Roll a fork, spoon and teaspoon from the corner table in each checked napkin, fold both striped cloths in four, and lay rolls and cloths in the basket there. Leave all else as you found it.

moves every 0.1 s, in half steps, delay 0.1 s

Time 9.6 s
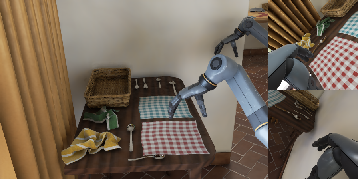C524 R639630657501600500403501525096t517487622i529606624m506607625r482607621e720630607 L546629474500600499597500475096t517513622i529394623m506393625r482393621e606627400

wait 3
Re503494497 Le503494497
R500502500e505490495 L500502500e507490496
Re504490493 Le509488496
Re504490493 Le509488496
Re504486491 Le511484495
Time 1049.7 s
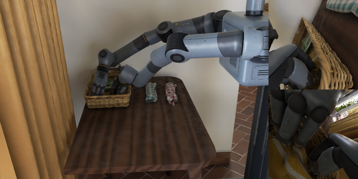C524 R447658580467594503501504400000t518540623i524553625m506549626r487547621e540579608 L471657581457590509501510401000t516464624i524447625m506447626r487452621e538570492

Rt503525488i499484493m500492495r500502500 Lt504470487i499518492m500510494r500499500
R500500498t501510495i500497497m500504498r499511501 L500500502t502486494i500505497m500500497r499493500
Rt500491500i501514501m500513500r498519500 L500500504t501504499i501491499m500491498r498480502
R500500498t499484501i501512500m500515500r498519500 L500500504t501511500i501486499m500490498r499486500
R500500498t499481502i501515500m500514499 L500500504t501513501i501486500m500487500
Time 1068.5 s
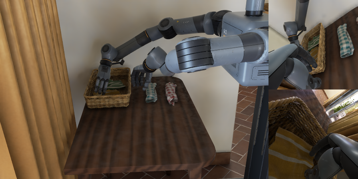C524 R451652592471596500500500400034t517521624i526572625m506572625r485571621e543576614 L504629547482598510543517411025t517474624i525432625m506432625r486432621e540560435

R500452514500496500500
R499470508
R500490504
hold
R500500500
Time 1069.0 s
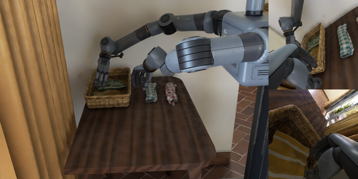C524 R451644594471596500503500400034t517521624i526572625m506572625r485571621e543571616 L504629547482598510543517411025t517474624i525432625m506432625r486432621e540560435

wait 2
R502504500502496500500t500495500i500505500m500505500r499506500
R502510500504494498500t500490500i501510500m500511500r499511500
R504512502504494498500t500485500i501515500m500515500r499513500
R504510500504492498500t500483500i502516500m500517500r499516500
R504510500504492498500t500482500i502516500m500517500r499515500
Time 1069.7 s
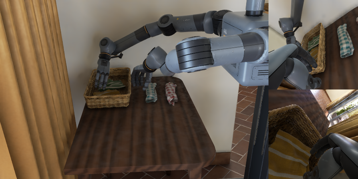C524 R452646594472596501506502400054t517512624i527582625m506582625r484582621e542572614 L504629547482598510543517411025t517474624i525432625m506432625r486432621e540560435

R504512502504494498500t501485500i501513500m500517500r499515500
R504512502502494498500t500487498i501510499m500513500r499514500
R504510502502494498500t500492498i501508498
R504512500504492496500r500505500
R504510500504492496500
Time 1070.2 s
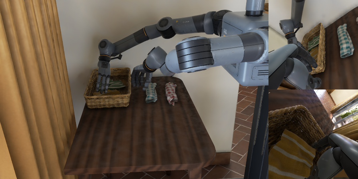C524 R453649595474597501513505401096t517489622i529603625m506606625r482605621e540575611 L504629547482598510543517411025t517474624i525432625m506432625r486432621e540560435

R504510500504494498500
R504512502504494498500
R504512502504494498500
R504510502504494498500
R502506500
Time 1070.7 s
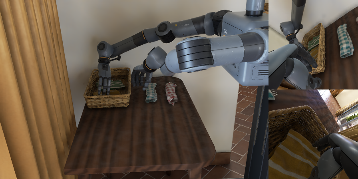C524 R454652595477597503520507402096t517487622i529606623m506606625r482607621e539580606 L504629547482598510543517411025t517474624i525432625m506432625r486432621e540560435

hold
hold
hold
hold
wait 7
Rt500498500i501507497m500510498r499509497
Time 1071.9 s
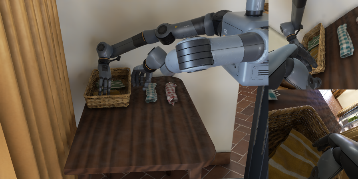C524 R454653595478597503521508403096t517487622i529606623m506606625r482607621e538582604 L504629547482598510543517411025t517474624i525432625m506432625r486432621e540560435

Rt500494498m500511498r499510496
Ri501507497m500509498
Ri501505498m500504499
hold
hold
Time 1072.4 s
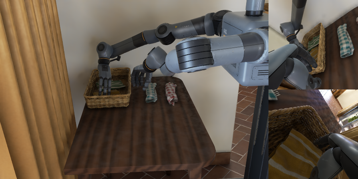C524 R454653595478597503521508403096t517481620i530614620m506618623r481617617e538582604 L504629547482598510543517411025t517474624i525432625m506432625r486432621e540560435

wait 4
R500498500e501494508 L500498500e500496500
Re502494514 Le500496500
Re502498514 Le502500500
Re502500514 Le502502500
Re504502516 Le504504500
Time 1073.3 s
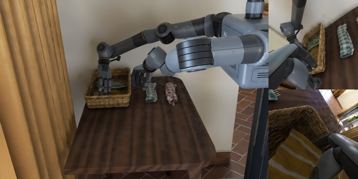C524 R454653595478597503521508403096t516481620i530614620m506618623r481617617e538581606 L504629547482598510543517411025t517474624i525432625m506432625r486432621e540560435

R502498500e504504516 Le504506500
Re504506514 Le506506497
Re503510512 Le508506499
Re503514510 L500498500e508506499
Re503514510 Le508506499
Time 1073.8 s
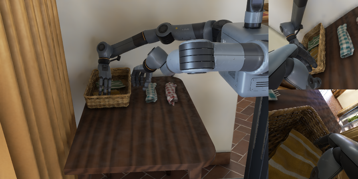C524 R454653595478597503521508403096t516481619i530614620m506618623r481617617e539582610 L505629547482598510543517411025t517474624i525432625m506432625r486432621e541562435

Re503514508 Le508508499
R500500500e503514506 Le508508499
Re502512504 L500500500e508506501
Re502510504 Le506506501
R502500500 L500500500
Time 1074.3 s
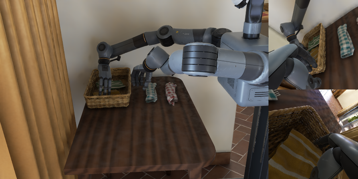C524 R454653595478597503521508403096t516481619i530614620m506618623r481617617e540587612 L504629547482598510542517411025t517474624i525432625m506432625r486432621e544564435

Re500506502 Le502502500
hold
hold
hold
hold
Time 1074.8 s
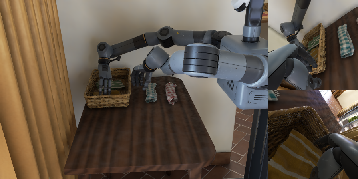C524 R454653595478597503521508403096t516481619i530614620m506618623r481617617e541587612 L504629547482598510542517411025t517474624i525432625m506432625r486432621e544565435

R489504495496504504500
R479508490491508509500
R477510489489510509500
R477510491491512509500
R477508491491512511500
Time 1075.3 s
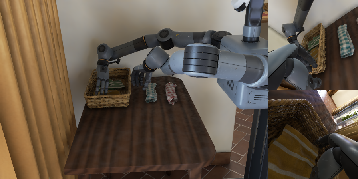C524 R450655593472596499515503401096t516481619i530614620m506618623r481617617e540590612 L504629547482598510543517411025t517474624i525432625m506432625r486432621e544565435

R477508489489510511500
R477508489489510511500
R479510490491510509500
R487504495495506507500
R496502498
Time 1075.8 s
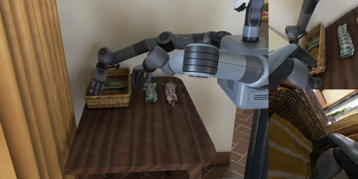C524 R443657590464593494505495400096t516481619i530614620m506618623r481617617e541594612 L504629547482598510543517411025t517474624i525432625m506432625r486432621e544565435

hold
hold
R500506500
R502514502
R502518500
R502518500500498500500
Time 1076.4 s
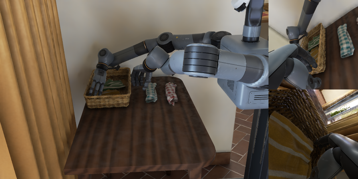C524 R443659590463593494505495400096t516481619i530614620m506618623r481617617e541595612 L504629547482598510543517411025t517474624i525432625m506432625r486432621e544565435

R502518500
R502516500502498500500
R500510502
hold
hold
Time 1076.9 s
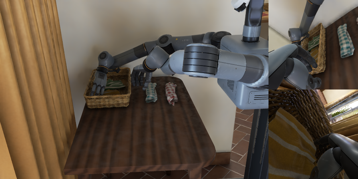C524 R444662590463593494507496400096t516481619i530615620m506618623r481617617e540598611 L505629547482598510543517411025t517474624i525432625m506432625r486432621e544565435

hold
R500502502t501511504i499486505m500483502r501485504
R503502506498498500500t501517504i498481505m500478502r502479504
R503502506i498483504m500481501
R501506508498498500500i499492501m500495500r500495500
R499506508498498500500t501504501r500496500
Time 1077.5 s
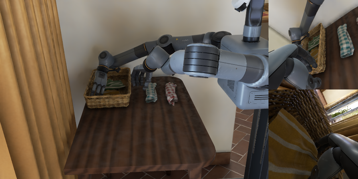C524 R444662591463592493507495400088t516494623i528599625m506598625r483598621e540598611 L505629547482598510543517411025t517474624i525432625m506432625r486432621e544565435

R501506506t501513502i500494501m500497500r500495500
R501506506498496498500t501524501i499487501m500492500
R501506506t502530500i499485501m500491500
R502506504t502521499m500493500r500497500
R502506504498498500500t503509498i500494499m500493499r501492500
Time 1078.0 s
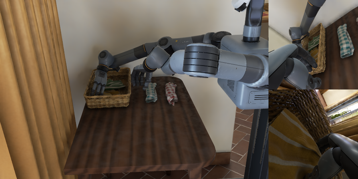C524 R444661593463592491509494401051t515519625i527584626m506589625r483592621e540600609 L505629547482598510542517411025t517474624i525432625m506432625r486432621e544565435

R503506506498496500500t502504498i499491498m500489499r501488500
R503504508t501500499i499493499r501486500
R501504508498498500500t501499500m500493500r501489500
R501502506498498500500t501498501i500498500m500496501r501492500
R502502504t500497501r500495500
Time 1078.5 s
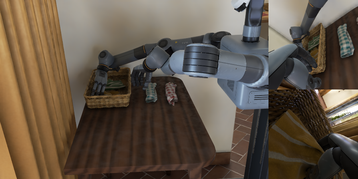C524 R444662594462592489512493401035t517525622i526576625m506578624r485576621e539603608 L505629547482598510543517411025t517474624i525432625m506432625r486432621e544565435

Ri500498500m500498500r500496500
Rm500498500r500497500
Rm500498500r500497500
Ri500499500m500498500
hold
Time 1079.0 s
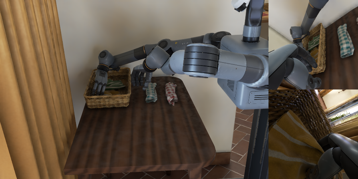C524 R444662595462592489512493401033t516524623i526574625m506573625r486568621e539603607 L505629547482598510543517411025t517474624i525432625m506432625r486432621e544565435

hold
Rt501492502i500505501m500505501r499506501
Rt501481502i501515501m500516501r499514502
Rt501475500i502521500m500521500r498526500
Rt501477499m500517499
Rt502482498i501508499
Rt503488498r500505499
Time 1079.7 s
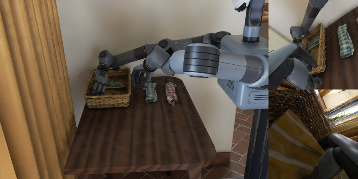C524 R444661595462592489512493401075t515502624i528594625m506593625r483592622e539603607 L505629547482598510543517411025t517474624i525432625m506432625r486432621e544565435

hold
hold
Rt502499500
Rt502501500
Rt502502500
Rt502503500
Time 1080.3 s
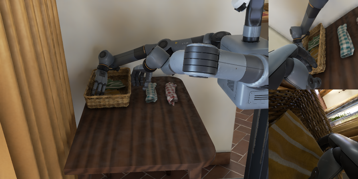C524 R444662595462592489512493401088t516492622i528596625m506596625r483597621e539603607 L505629547482598510542517411025t517474624i525432625m506432625r486432621e544565435

Rt502504501
Rt502504501
Rt502504501
Rt502505501
hold
Rt502505501
hold
Rt502505502
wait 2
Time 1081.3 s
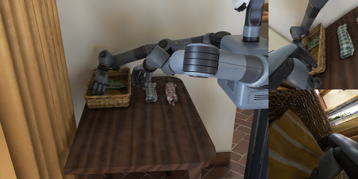C524 R444661595462592489512493401084t517496624i528596625m506596625r483597621e539603607 L505629547482598510542517411025t517474624i525432625m506432625r486432621e544565435

Rt502504501
hold
Rt500503500i500499500m500499500r500496500
Rt500506501i500496501m500498500r501494500
Rt500510501i500494501m500496500
Rt501507501i500496500r500497500
Rt501504500i500499500m500499500r500498500
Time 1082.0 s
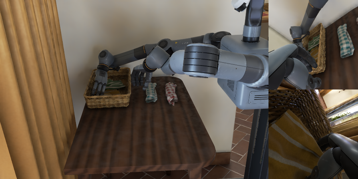C524 R444661595462592489512493401077t516500624i528593626m506594625r483591621e539603607 L505629547482598510543517411025t517474624i525432625m506432625r486432621e544565435

Rt501501500m500499500r500498500
Rt501499500r500498500
R502502498i500501499
R502498498t502498500
R502492500m500501500
R504484500r500499500
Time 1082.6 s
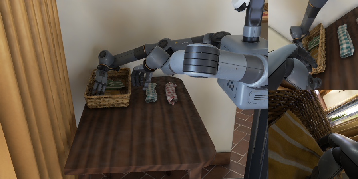C524 R444661595463592489512493401075t516500624i528592625m506592625r484589621e539601609 L504629547482598510543517411025t517474624i525432625m506432625r486432621e544565435

R504476500
R504472500t500497499i500504500m500504500r499508500
R506470501
R508468501
R508462501504504498500
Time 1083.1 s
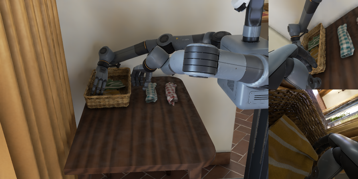C524 R446655595463592489512493401081t517498624i528596625m506596625r483594621e541596613 L504629547482598510543517411025t517474624i525432625m506432625r486432621e544565435

R509458505510508497500
R514446515514510496500
R519442522517512494500
R514462517511510495500
R505486506
